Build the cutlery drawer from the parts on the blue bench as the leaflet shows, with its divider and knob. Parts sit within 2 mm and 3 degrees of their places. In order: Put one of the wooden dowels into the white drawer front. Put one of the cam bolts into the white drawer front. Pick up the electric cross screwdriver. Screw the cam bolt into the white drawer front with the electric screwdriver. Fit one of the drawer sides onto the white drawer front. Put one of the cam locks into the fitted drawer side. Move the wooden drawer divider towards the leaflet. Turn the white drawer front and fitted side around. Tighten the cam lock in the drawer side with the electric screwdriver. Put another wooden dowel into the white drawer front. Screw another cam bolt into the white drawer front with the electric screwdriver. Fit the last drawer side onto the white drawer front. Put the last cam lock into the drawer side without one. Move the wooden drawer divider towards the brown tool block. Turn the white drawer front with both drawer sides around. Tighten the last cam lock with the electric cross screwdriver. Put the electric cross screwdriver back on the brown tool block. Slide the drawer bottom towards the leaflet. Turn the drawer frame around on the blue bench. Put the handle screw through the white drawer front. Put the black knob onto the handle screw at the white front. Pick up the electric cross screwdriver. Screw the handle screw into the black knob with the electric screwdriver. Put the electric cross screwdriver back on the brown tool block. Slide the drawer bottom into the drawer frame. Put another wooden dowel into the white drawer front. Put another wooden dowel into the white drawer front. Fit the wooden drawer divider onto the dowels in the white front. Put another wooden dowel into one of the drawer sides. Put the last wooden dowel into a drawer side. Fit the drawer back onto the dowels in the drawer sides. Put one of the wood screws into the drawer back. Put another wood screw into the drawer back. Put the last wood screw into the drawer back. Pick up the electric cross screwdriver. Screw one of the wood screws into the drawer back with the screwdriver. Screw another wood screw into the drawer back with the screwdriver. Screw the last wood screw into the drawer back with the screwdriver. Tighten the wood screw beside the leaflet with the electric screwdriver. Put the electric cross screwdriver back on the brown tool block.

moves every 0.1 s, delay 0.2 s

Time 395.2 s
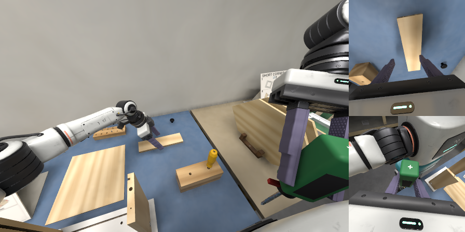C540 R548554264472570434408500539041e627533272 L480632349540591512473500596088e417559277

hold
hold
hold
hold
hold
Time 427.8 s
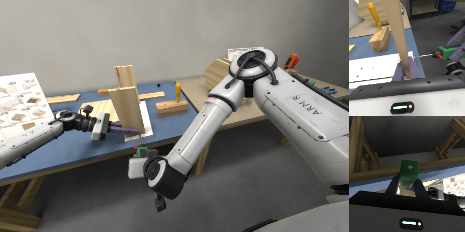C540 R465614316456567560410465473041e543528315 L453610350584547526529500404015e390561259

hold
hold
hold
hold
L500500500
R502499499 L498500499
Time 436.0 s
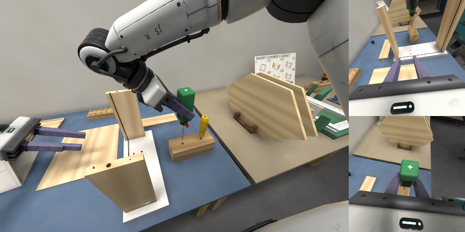C540 R511563326566571525535500406041e536491294 L418587315584547526529500404044e367549223

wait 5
R500500499
hold
hold
hold
R500507499500500499500
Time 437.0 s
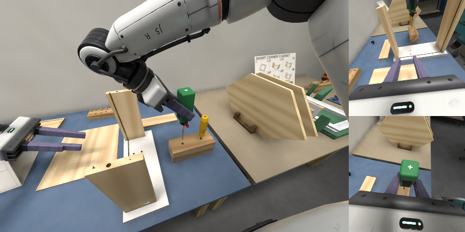C540 R511564325566571525535500406041e536491295 L418587315584547526529500404044e367549223

R500514499
R500515499
R500512499
R500510499
R500507500
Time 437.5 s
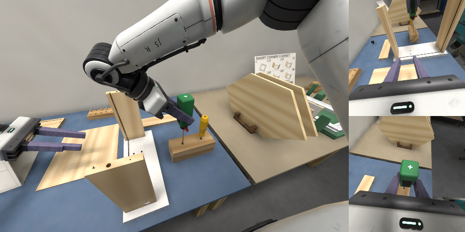C540 R511570325567570525535500406041e535494296 L418587315584547526529500404044e367549223

R500504500
hold
hold
hold
R500507500
R500516500
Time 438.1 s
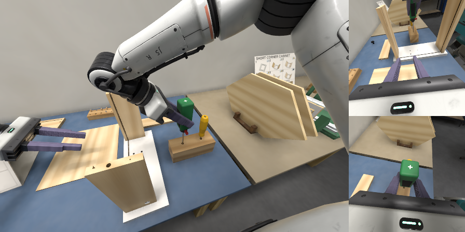C540 R511572325567570525535500406041e534495297 L418587315584547526529500404044e367549223

R500521500
R500520499e493508504
R500518499e493507503
R500514499499500500500e495506503
R500510500
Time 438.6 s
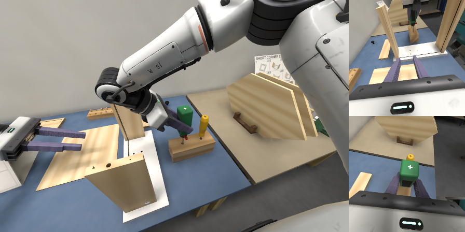C540 R511582325567570525535501406041e532499299 L418587315584547526529500404044e367549223

R500507499
hold
R500500499
hold
hold
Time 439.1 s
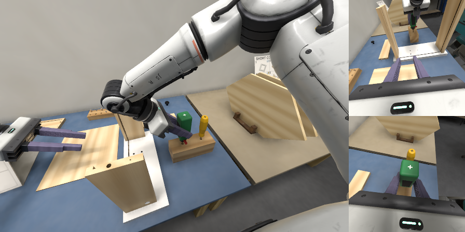C540 R511586325567570525535500406041e531501300 L418588315584547526529500404044e367549223

R500501499499500500530
hold
hold
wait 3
R496496499 L498502502500501503540
R490489497 L495507504501503509540
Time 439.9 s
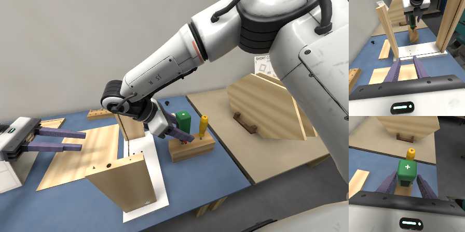C540 R511586325567570525535499406071e531501300 L418588315584547526529500404044e367549223

R485483494 L492511506501504514540
R482480493 L491513508501504517540
R482480493 L490514508500505518540
R484482494 L490514508500505518528
R489488496 L489513509500506517500
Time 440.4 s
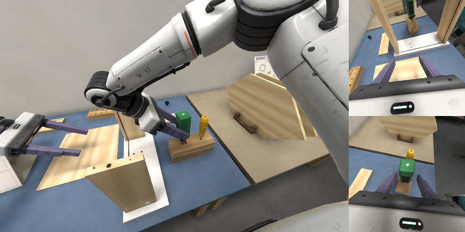C540 R504579323566571524535499406071e527499297 L415593318573564522522507403103e368546230

R495495498 L489512509500506517500
L489513508500506517500
L489512508500506517500
R500500500 L489512508499507517500
L489512508498507517500
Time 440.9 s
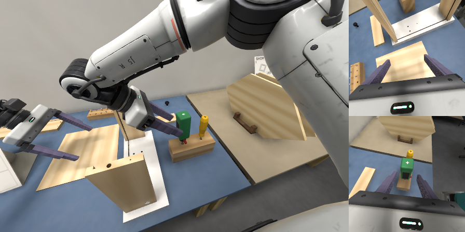C540 R500574321567570524535499406071e525499295 L409600323551585514507512401120e372541239

L488512508498507517500
L488511508498507517500
L488511508497507517500
L488510508497508516500
L489510508497507515500
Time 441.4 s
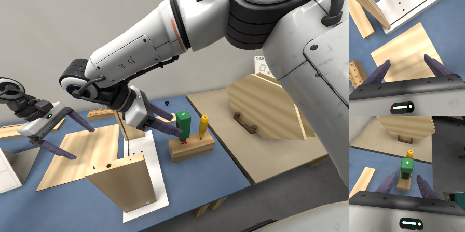C540 R500574321567570525535499406071e525499295 L402606327523597506490509401120e379537250

L490509506497506514500
L493505505498505510500
L497502503
hold
hold
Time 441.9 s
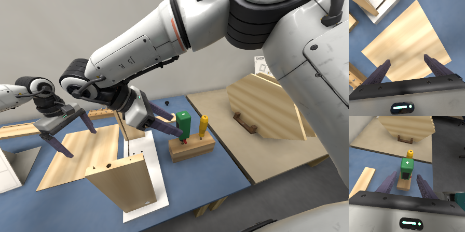C540 R500574321567570525535499406071e525499295 L397610331500600500478500403120e385536257

hold
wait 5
L500500499
hold
L500500499
hold
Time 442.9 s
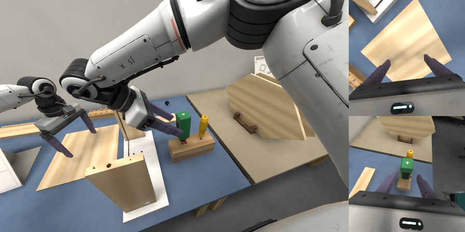C540 R500574321567570524535499406071e525499295 L397611331501600500478500403120e384536257

hold
L501510500500500501500
L502519499
L503522499
L502519499
L501514500
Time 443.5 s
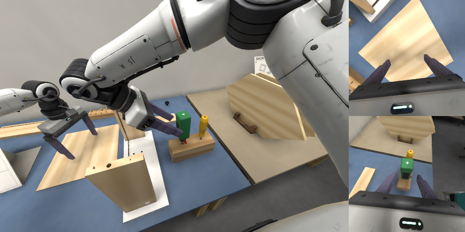C540 R500574321567570524535499406071e525499295 L398616330500600500478500403120e385539257

L500509500
L500506500
L500508497
L502509488
L505509476e486496483
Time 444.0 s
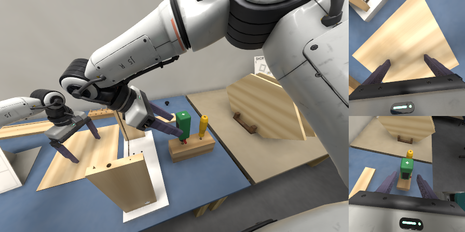C540 R500574321567571525535499406071e524499296 L398621330500600500478500403120e385541258

L505509469
L505509466
L505509465
L505509465
L506509464
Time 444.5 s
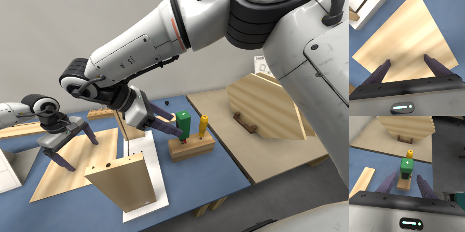C540 R500574321567571524535499406071e524499295 L401620318499600500477500403120e376538247

L506509466
L506509465
L506509464
L506509464
L506509464
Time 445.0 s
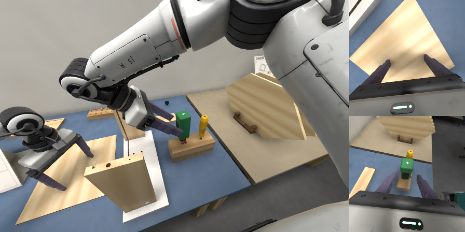C540 R500574321567571524535499406071e524499295 L404620301499600500477500403120e370537234

L505509465
L506509464
L506509464e494502474
L506509464e494502472
L506509464e495505472
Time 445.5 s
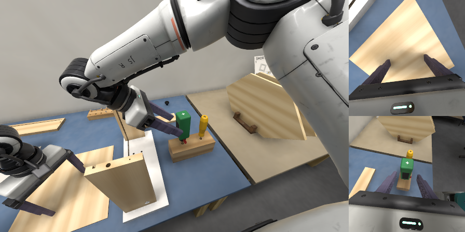C540 R500574321567571524535499406071e524499295 L407620284499600500477500403120e366538221

L506509464e496506471
L506509464
L503509467
L495509469
L484509473
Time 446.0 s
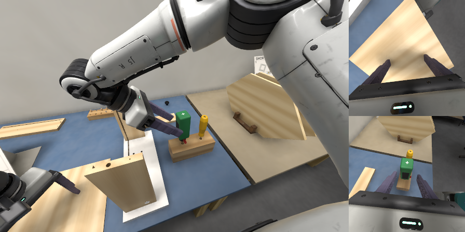C540 R500574321567571524535499406071e524499295 L410620267499600500477500403120e364540207

L475509479
L469509484
L467509488
L466509489
L465509488
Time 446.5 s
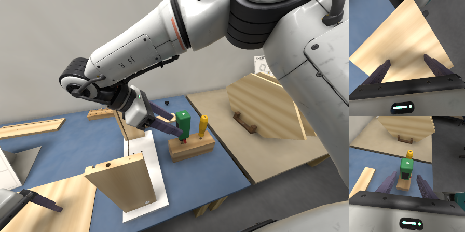C540 R500574321566571524535499406071e524499295 L400620257500600500477500403120e365543189

L465509488
L465509488
L465509488
L465509488
L466509488
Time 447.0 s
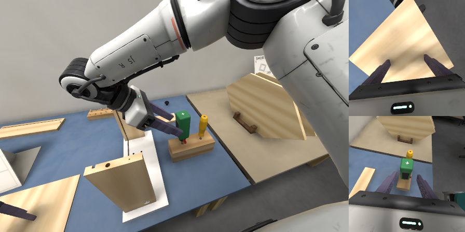C540 R500574321566571524535499406071e524499295 L383620252500600500477500403120e369545178

L468509488e507506486
L473508489
L485504493
L497498497
L503489500
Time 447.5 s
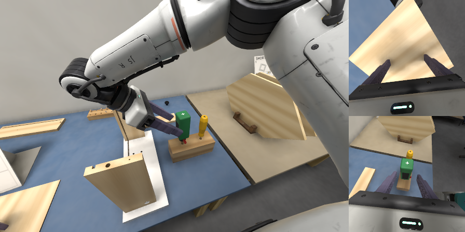C540 R500574321566571525535499406071e524499295 L369620247500600500477500403121e371547173

L504479501
L504475501
L503477501
L502486501
hold
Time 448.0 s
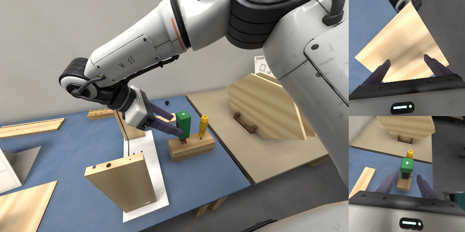C540 R500574321567570524535499406071e525499295 L370611247500600500478500403120e372547172

hold
hold
L500500500
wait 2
R509496503
R518491506
R527486509
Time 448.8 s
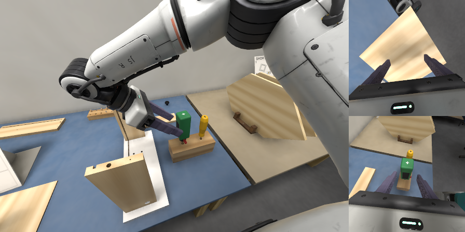C540 R501574321567570524535499406071e526498296 L371609247500600500478500403120e372547173

R533482510e531483500
R536481511e533483498
R534482511
R527486509
R519490506
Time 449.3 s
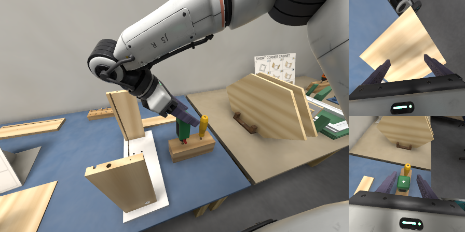C540 R517565326566571525535500406071e543490296 L371609248500600500478500403120e372547173

R510495503
hold
hold
hold
hold
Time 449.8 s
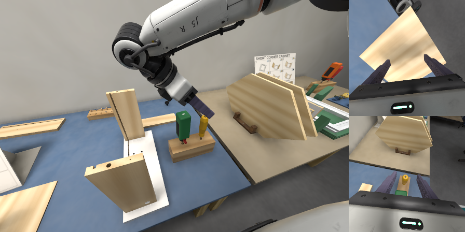C540 R524562328566571525535499406071e548489295 L371609247500600500478500403120e372547173

B498500500
B490500500
B477500500
R500499498501500500500 B468500500
B471500500
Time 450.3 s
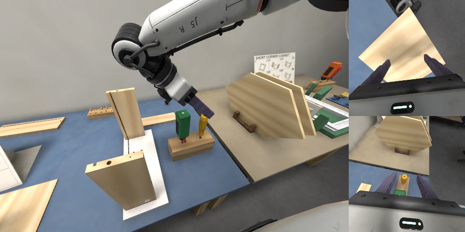C540 R524562328567570524535499406071e548489296 L371609247500600500478500403120e371547173

B484500500
hold
hold
hold
R501499499
